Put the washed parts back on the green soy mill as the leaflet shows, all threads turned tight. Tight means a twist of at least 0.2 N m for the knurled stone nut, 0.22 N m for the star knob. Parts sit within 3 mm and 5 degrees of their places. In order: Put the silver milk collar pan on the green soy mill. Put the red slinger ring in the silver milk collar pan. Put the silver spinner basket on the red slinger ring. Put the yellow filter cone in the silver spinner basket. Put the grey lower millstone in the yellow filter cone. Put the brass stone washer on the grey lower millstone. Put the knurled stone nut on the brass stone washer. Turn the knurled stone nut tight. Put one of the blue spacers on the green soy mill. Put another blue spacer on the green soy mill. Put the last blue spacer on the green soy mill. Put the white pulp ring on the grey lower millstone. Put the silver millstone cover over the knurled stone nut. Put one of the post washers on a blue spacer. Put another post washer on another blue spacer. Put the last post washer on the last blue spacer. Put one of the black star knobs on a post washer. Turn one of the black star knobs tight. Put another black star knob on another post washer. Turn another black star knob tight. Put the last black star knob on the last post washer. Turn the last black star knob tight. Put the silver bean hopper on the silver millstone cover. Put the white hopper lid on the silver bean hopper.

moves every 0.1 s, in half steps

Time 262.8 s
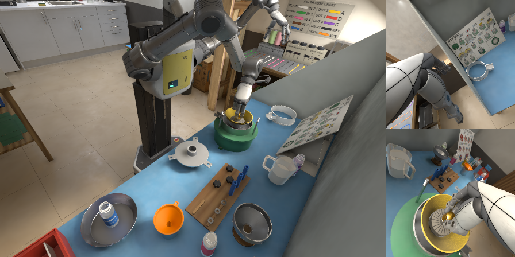C540 R569630433500600500455500411017t515531634i527561634m507567636r489547560e515526429 L628568547500600500426500567104t509510633i525388635m507387635r489387631e574577617

Rm501500500
Rt500499500i500501500m500501500
hold
Rt500499499i499501499m500503499
R496498500t499495499i500507499m500507499r500499503
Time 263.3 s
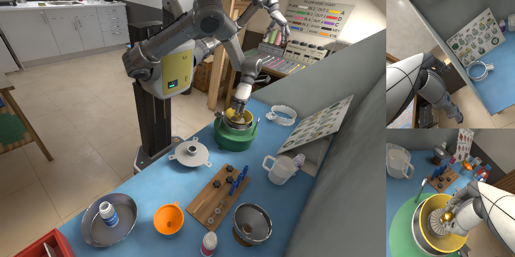C540 R568630433500600500455500411023t515528634i527566634m508570636r489547560e515526429 L628568547500600500426500567104t509510633i525388635m507387635r489387631e574577617

Rt499493500i499511500m500507500r500499506
Rt499496501i498511501m499505500r500499506
Rt500500501i498505501r500499506
Rt500503500r500498505
hold
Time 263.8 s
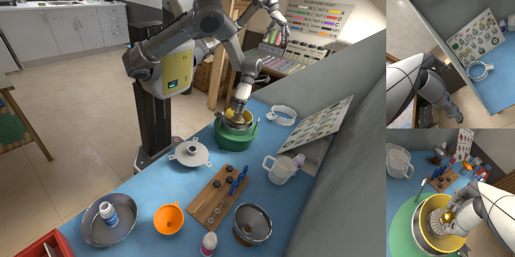C540 R568630433500600500455500411035t514525634i525576635m507576636r489544570e515526429 L628568547500600500426500567104t509510633i525388635m507387635r489387631e574577617

Rr500499502
hold
R496494500
R496474500
R498454500
R498442500
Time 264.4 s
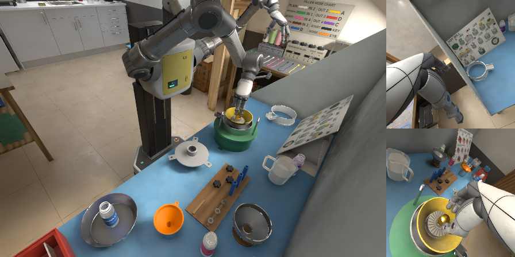C540 R568623433500600500455500411035t514525634i525576635m507576636r489543571e512523429 L628568547500600500426500567104t509510633i525388635m507387635r489387631e574577617

R496438498t500501500i500499500m500499499
R498442486500496500500t500502500m500498499
R497454470500490500500t500507499i500498500m500496499r500500498
R498474443500484500500t500499500i500501500m500501500r500500501
R497492419500478500500t500503500i500498500m500499500r499500500
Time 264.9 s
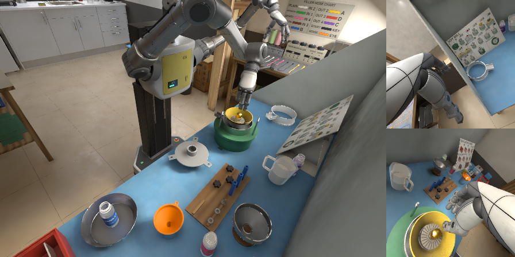C540 R568612424500600500464500407030t515528634i525575635m507574635r489543571e505517423 L628568547500600500426500567104t509510633i525388635m507387635r489387631e574577617

R496502405500476500500t500497501i500500501m500501501r500500501
R497506401500476500500e472506441
R499508401500476500500e472508441
R499510401500476500500e470512438
R497510399498476498500
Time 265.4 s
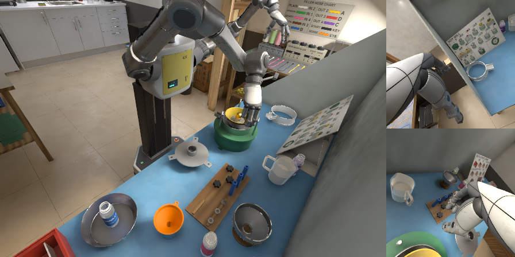C540 R568614397499600501486501401032t515527634i525575636m507575636r489543571e496519406 L628568547500600500426500567104t509510633i525388635m507387635r489387631e574577617

R497512399498476498500
R496518403500476498500
R496530405500476498500
R497546413498474498500
R498562427498476498500e491544453
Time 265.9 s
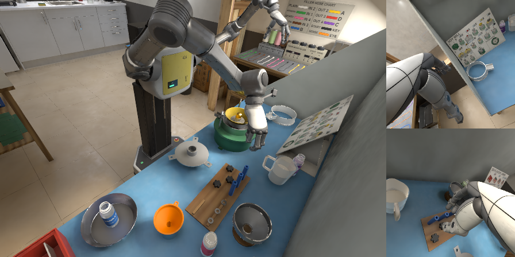C540 R567623372499600500509500400032t515527634i525575636m507575636r489543571e487526389 L628568547500600500426500567104t509510633i525388635m507387635r489387631e574577617

R497574449500476498500e495556449
R499576470500478498500e496568445
R498564486500484498500
R496546498500490498500
R498522502500494498500
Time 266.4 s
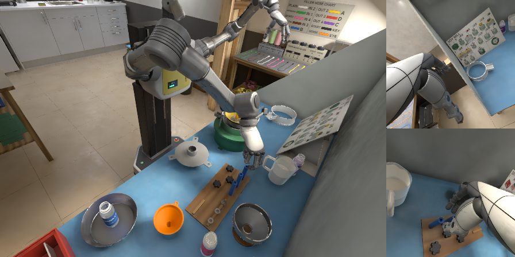C540 R567639366499600501524501403032t515527634i525575636m507575636r489543571e486539379 L628568547500600500426500567104t509510633i525388635m507387635r489387631e574578617

hold
hold
hold
R498510500
R498522502498500500500
R498532502
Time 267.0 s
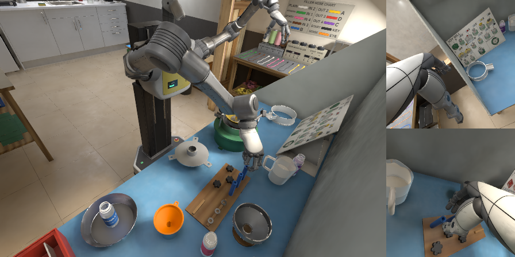C540 R567642366500600500525500403032t515527634i525575636m507575636r489543571e487541378 L628568547500600500426500567104t509510633i525388635m507387635r489387631e574578617

R498536502
R498534500500500498500
R498530500e507532489
R496524500e504534484
R496516500e501528486
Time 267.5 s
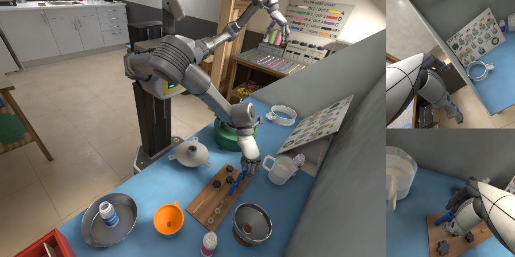C540 R567651366500600500525500403032t515527634i525575636m507575636r489543571e489549375 L628568547500600500426500567104t509510633i525388635m507387635r489387631e574578617

R498508500e501518492
R498504500
hold
Rt500503500i500496499m500498500
Rt501506500i500492499m500495500
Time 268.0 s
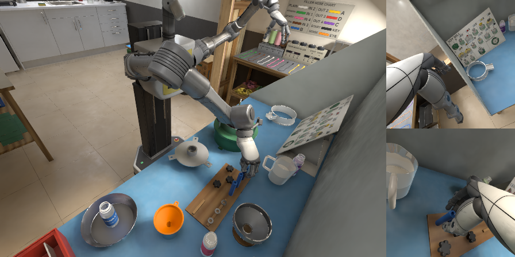C540 R568652366500600500525500403029t515528634i525572636m507573636r489543571e488551374 L628568547500600500426500567104t509510633i525388635m507387635r489387631e574578617

Rt501506500m500495500
Rt501505500i500495500m500494500
Rt501505500i500496500m500494500
Rt501505500i500496500m500494500
Rt501505500i500495500m500494500
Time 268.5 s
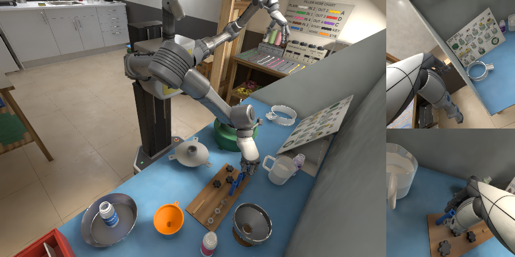C540 R568652366500600500525500403013t516536635i526565636m507564636r489543571e488551374 L628568547500600500426500567104t509510633i525388635m507387635r489387631e574578617

Rt500500499i501500500m500494500
Rt500503499i500499499m500499499
Rt501509498i499497499m500498498r500500499
Rt501513496i499495498m500497497r500500497
Rt501510497i499495499m500496498
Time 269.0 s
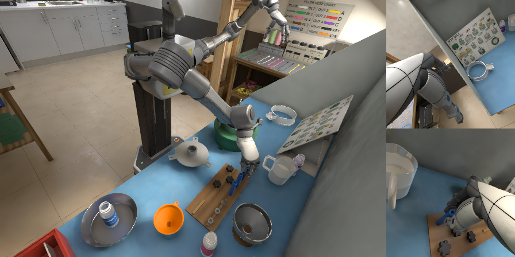C540 R568652366500600500525500403009t517538634i526564635m507563635r489543569e488551374 L628568547500600500426500567104t509510633i525388635m507387635r489387631e574578617

Rt501509497i499494498m500495498r500500497
R496494500t500509497r500500497
R496488500t500509497r500500497
R498480500t501510497r500500497
R498474502t501510497r500501497
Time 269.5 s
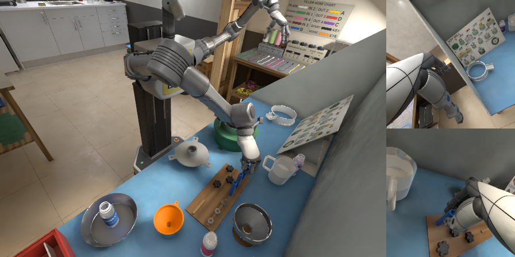C540 R568649366500600500525500403009t516538634i526563635m507562635r490544564e488549374 L628568547500600500426500567104t509510633i525388635m507387635r489387631e574578617

R498464502t501511497r500501497
R496458500t501511497i499494498r500501497
R496460500t500511497m499495498
R498466500t500511497r499501499e497480510
R498480500t500511497m500494498r499502499
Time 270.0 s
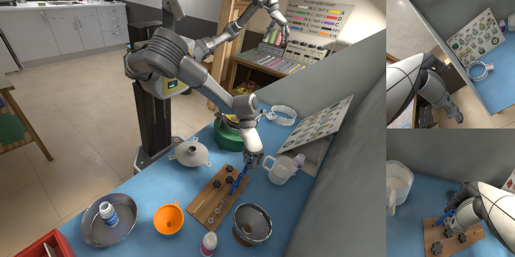C540 R567640366500600500525500403008t517538634i526563635m506562635r489545561e485544375 L628568547500600500426500567104t509510633i525388635m507387635r489387631e574578617

Rt500511497i498493498
Rt500512496m500494497
Rt500512496
R498494500500502500500t500513496
R500474504500506500500t500513496
